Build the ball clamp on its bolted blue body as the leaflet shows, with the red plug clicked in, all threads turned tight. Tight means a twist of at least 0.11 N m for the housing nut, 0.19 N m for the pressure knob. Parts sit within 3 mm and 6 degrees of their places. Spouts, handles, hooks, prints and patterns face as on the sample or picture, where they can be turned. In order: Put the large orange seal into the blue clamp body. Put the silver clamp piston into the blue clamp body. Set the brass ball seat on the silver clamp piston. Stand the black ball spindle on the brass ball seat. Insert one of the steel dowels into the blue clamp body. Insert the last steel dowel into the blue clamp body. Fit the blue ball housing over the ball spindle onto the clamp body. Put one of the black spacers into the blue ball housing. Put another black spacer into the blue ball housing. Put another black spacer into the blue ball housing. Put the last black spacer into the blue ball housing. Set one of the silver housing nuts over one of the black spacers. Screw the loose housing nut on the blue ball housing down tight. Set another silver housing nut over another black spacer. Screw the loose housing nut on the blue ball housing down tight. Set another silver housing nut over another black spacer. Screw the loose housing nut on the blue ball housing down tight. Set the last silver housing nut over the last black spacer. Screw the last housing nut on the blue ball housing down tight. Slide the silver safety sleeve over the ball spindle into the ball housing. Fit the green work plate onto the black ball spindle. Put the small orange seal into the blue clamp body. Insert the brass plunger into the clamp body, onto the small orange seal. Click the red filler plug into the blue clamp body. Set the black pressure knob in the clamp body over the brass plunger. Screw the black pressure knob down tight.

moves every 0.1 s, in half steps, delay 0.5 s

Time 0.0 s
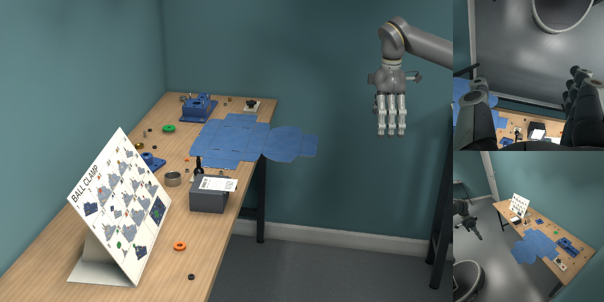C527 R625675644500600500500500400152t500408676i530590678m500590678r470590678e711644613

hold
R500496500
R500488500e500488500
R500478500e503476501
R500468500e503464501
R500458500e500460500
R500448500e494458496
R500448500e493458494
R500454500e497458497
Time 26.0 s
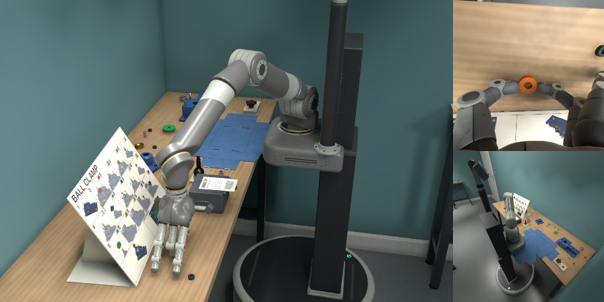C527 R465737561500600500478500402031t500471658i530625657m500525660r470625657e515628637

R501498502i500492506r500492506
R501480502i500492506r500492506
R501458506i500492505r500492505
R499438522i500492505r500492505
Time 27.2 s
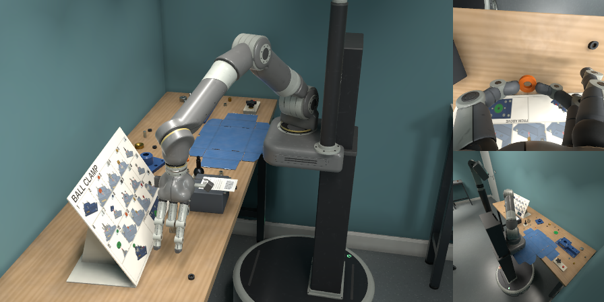C527 R464722570499600500478499402028t500472658i530605671m500523660r470605671e519616646

R500476606502502499500
R500478606
R499478604
R498480606
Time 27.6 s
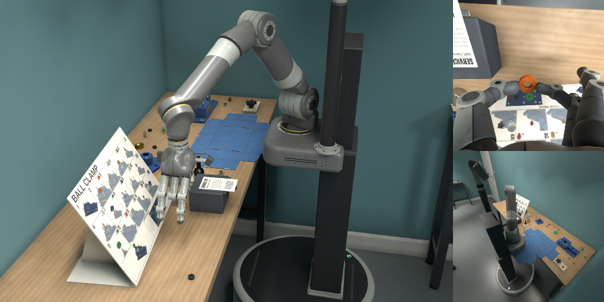C527 R465714593500600499477499403028t500472658i530601673m500523660r470601673e524603661

R499484608
R500486606502502499500
R500488606
R499490608
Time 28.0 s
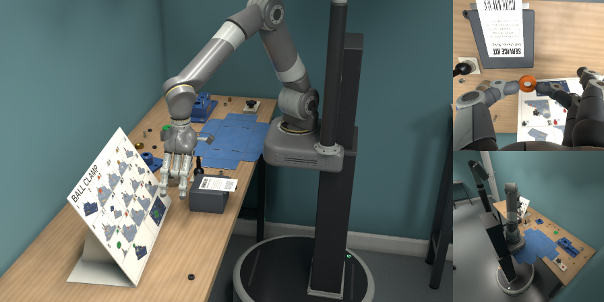C527 R465709616500600499477499403028t500472658i530601673m500523660r470601673e531594674

R499494608
R498496606
R499498608502502499500
R499500608
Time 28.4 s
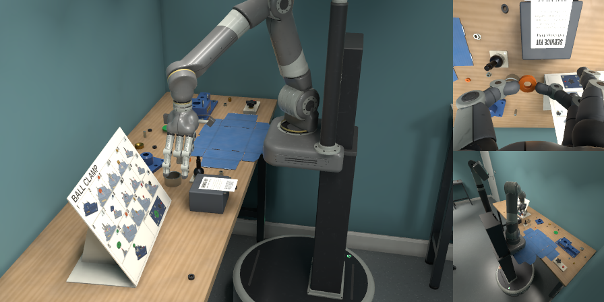C527 R465705639500600499476499403028t500472658i530601673m500523660r470601673e539589686

R501502607
R500502606
R498500606
R499502608
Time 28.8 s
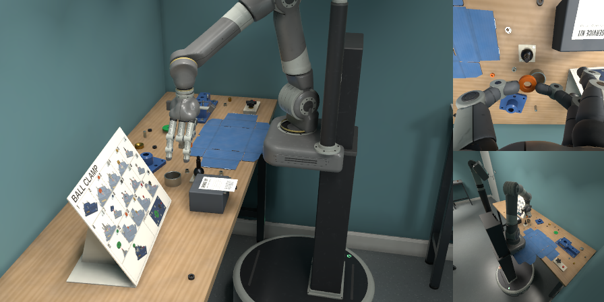C527 R465703663500600499476499403028t500472658i530601673m500523660r470601673e546586694

R499502608502502499500
R498502606
R498502606
R501502607
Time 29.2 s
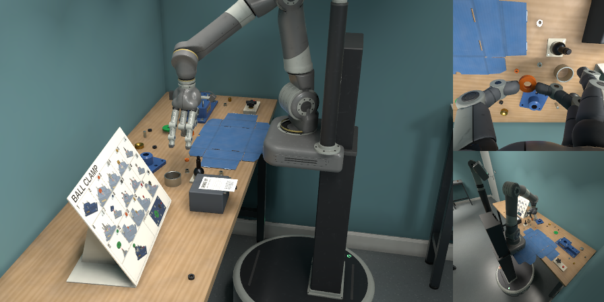C527 R465704687500600499475499403028t500472658i530601673m500523660r470601673e550585699

R501500607503502501500
R499500608
R499502608
R499502608e461508511
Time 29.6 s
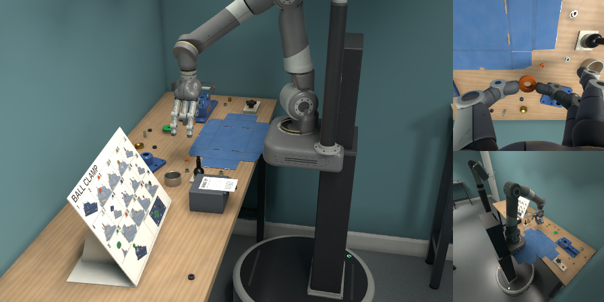C527 R465704711500600499474499403028t500472658i530601673m500523660r470601673e549585702

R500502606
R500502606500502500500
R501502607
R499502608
